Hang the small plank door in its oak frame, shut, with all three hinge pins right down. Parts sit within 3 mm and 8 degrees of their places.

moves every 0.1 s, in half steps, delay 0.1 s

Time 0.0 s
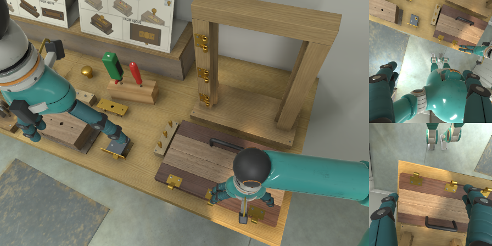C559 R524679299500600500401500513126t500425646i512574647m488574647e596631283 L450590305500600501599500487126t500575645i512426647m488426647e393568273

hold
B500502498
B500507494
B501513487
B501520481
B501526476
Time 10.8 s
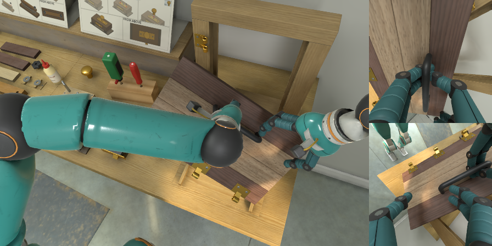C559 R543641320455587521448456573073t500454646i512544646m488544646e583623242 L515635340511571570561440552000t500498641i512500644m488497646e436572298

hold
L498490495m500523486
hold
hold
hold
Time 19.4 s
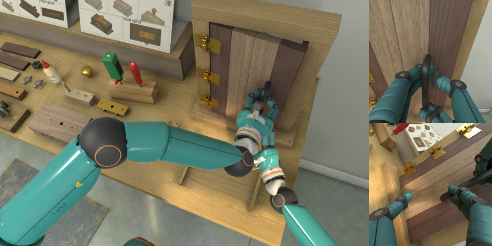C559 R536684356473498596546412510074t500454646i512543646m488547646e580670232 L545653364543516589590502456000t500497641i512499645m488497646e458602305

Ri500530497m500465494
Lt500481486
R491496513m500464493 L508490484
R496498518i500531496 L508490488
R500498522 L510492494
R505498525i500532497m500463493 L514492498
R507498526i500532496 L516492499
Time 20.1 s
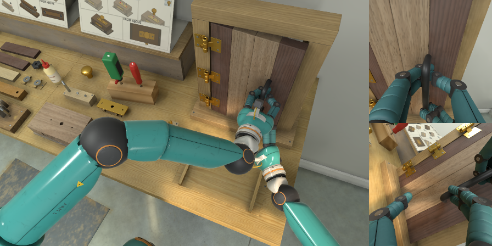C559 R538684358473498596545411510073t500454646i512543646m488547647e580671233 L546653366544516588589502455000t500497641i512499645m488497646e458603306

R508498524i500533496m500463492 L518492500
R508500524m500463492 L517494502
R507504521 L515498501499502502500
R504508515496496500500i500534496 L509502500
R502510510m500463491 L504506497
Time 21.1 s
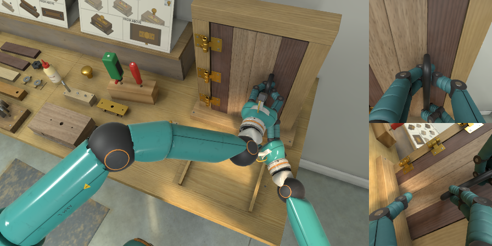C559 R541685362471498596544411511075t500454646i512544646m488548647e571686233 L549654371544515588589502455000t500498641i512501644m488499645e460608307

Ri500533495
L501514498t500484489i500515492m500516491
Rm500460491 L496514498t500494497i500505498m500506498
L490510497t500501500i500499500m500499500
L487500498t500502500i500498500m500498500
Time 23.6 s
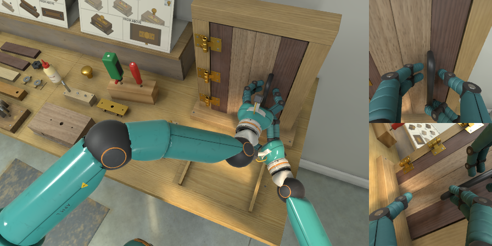C559 R541685362471498596543410511075t500454646i512544646m488548647e572685233 L547655370544516588589502455028t500523645i512478646m488479647e459606307

Rm500458490 L476502454
L467506454500496500500m500501500
L452514453498490499500t500496499i500502499m500503499
L437526455498482499500t500499500i500499500m500501500
Rm500457490 L425534458498478499500t500496499i500503500m500503499
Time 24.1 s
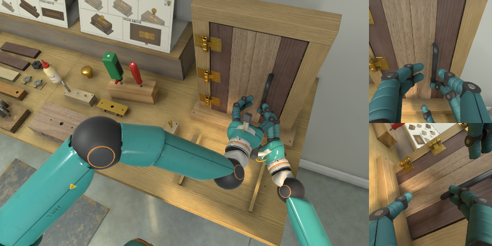C559 R541685362471498596543410511074t500454646i512544646m488548647e572685233 L537657357540517590591501459025t500522645i512479646m488480646e457599305

L418542463498474499500t500493498i500505499m500505499e507496486
L415542469498472499500t500500501i500501500m500499500
L416544471498474499500i500499501m500498501
Ri500534495 L414548479500478500500
L413552486502482501500
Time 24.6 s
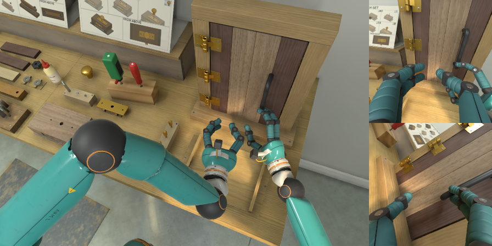C559 R541685362471498596543410511074t500454646i512544646m488547647e572685233 L516666348521517596598500478021t500519645i512481646m488481646e458598302

L412552492502484501500t500501500
L412552492503484499500
L414552493503484499500e508532511
L412554492502484501500
L412552492502486501500
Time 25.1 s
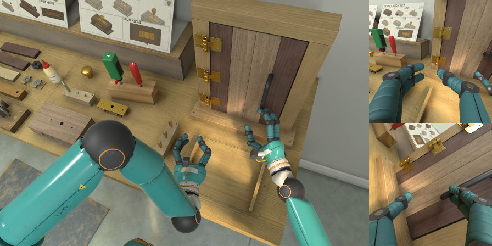C559 R541684362471498596543410511074t500454646i512544647m488547647e571686233 L489681344506515599600500494024t500521646i512479647m488480647e459604306

L414552493502486501500
Ri500535494 L416552494502486501500e511544505
Re509484504 L420554498503486499500e520544492
L439552510503488499500e514546498
L461552521
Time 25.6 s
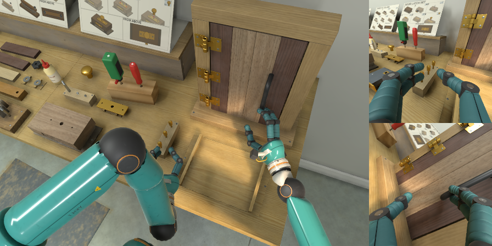C559 R541685362471498596543410511074t500454646i512544647m488547647e571686233 L466695342494513599600500506025t500521646i512479647m488480647e461615308

L479540528500496500500
L492532525
L499518515
L502508505499500502500
hold
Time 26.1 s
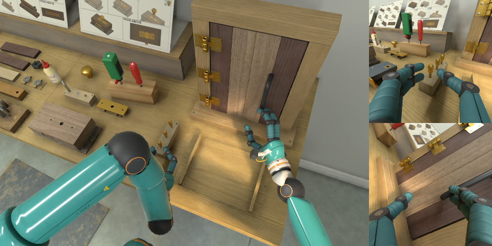C559 R541685362471498596543410511074t500454646i512544646m488547647e572685233 L462703347491512599600499509025t500521646i512479647m488480647e461624311

hold
Ri500536494 L501504512
L499508520
L498510521498500499500
L500510522
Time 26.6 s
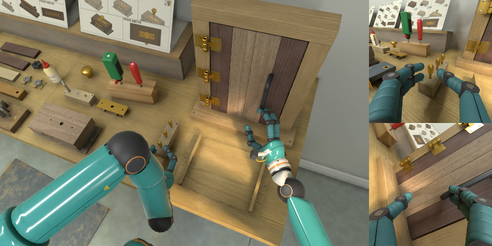C559 R541685362471498596543410511074t500454646i512544647m488547647e572685233 L462704349491513599600500509025t500521646i512479647m488480647e461625311

L500508522
Rm500458490 L498506517
Ri500536493 L500504509
hold
hold
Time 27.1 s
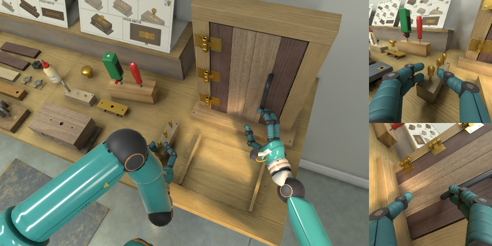C559 R541685362471498596543410511074t500454646i512544646m488547647e572685233 L461706353491513599600500509025t500521646i512479647m488480647e460626313

Lt500495500i500505500m500504500
Lt500494500i500506500m500505500
Ri500537493 Lm500505500
Lt500494500i500506500m500505500
Lt500494500i500506500m500505500
Lt500494500i500506500m500505500
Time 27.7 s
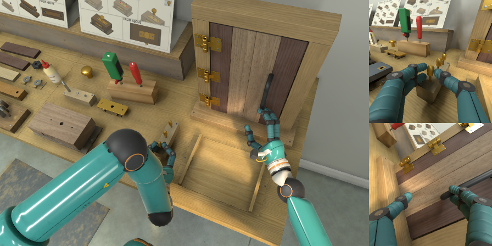C559 R541685362471498596543410511074t500454646i512544646m488547647e572685233 L461706353491513599600500509012t500515646i512486647m488485647e460626313

R504512506 Lt500500499i500501499m500506500
Lm500506500
Lt500495498i500505498m500501499
Lt500491498i500506499m500501499
Lt500492498i500506499
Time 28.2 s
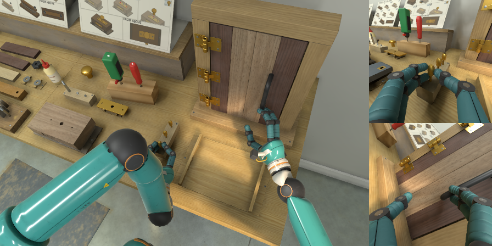C559 R541685362471498596543410511074t500454646i512544646m488547647e572685233 L461706353491513599600500509009t500515646i512487647m488490647e460626313

hold
Lm500503498
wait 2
L501488503
L501476503i500507497m500502500
L501470503
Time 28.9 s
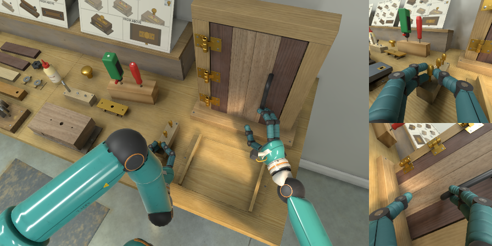C559 R541685362471498596543410511074t500454646i512544646m488547647e572685233 L462705353491513599600500509007t500513646i512487648m488490646e459625313

L501466503
L499450502
L503434504
Ri500538492 L516422508501504498500
L534422517501508498500e480422481
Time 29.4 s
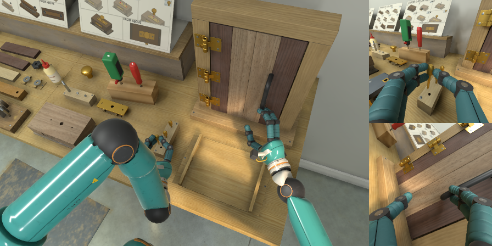C559 R541685362471498596543410511074t500454646i512544646m488547647e572685233 L462692353492513599600500509007t500513646i512487647m488489647e457612313

L557434529501516498500e484434479
L575452538501522498500e486458488
Re503494504 L582460541501524498500e474476512
L584462542501524498500e469484522
L584462542501524498500t500494498i500508497e466490528
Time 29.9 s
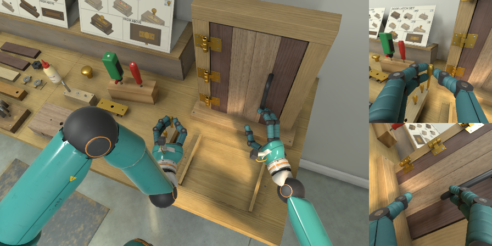C559 R541685362471498596543410511075t500454646i512544646m488548647e572685233 L478676361507513599600498493007t500513646i512487647m488490647e451598310

Re503496504 L584464542501524498500e473492522
L583462544502524496500
L581464548502524496500
L563480552501518498500
L546494556500510500500
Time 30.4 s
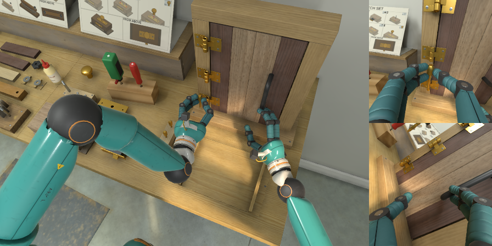C559 R541685362471498596543410511075t500454646i512544646m488548647e572685233 L498666371526511596597496474007t500513646i512487647m488490647e445595315

L529504553500506500500
L518506545e486526529
L509506527e486520524
hold
hold
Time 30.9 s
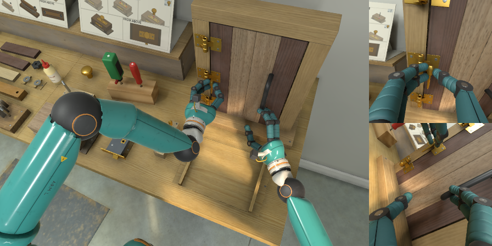C559 R541685362471498596543410511075t500454646i512545646m488548647e572684233 L507665384532510594595496468007t500513646i512487647m488490647e443600320

hold
hold
hold
L501504503
hold
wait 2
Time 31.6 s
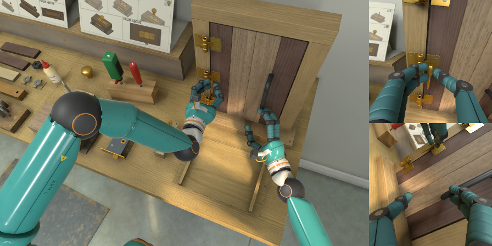C559 R541685362471498596543410511075t500454646i512545646m488548647e572685233 L508665384533510594594496467007t500513646i512487647m488490647e443601320

L497520501498500499500
L495538502496500498500
L493548505496500498500
L493542510497500496500
L492532516
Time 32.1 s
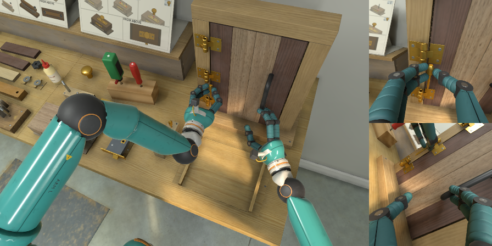C559 R541685362471498596543410511075t500454646i512545646m488548647e572685233 L506672384533512594594494468007t500513646i512487647m488490647e443605322

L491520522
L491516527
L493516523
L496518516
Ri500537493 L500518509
